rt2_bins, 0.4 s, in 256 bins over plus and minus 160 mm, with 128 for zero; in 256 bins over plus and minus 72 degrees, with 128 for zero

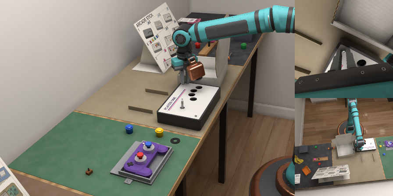R 600 188 922, 1 0 -100, -52 -85 0, 14. Base. Camera -313 1335 1680, 62 -61 -49, -73 -68 -8

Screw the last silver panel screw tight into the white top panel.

0 128 128 127 128 128 132 255 128 128 128
